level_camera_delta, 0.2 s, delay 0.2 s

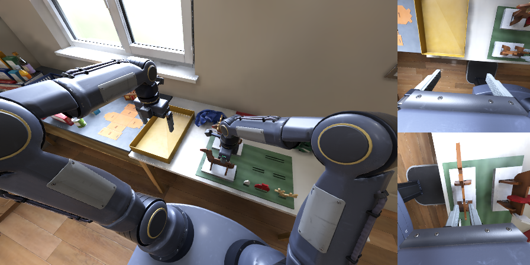R 119 602 342, 0 100 0, 34 0 94, 22. L -163 432 397, 0 100 0, 94 0 -35, 110. Base. Camera 747, 0 77 64, 100 0 0

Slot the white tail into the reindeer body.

R573510455500500500508 L500500500500500500500 B500500500
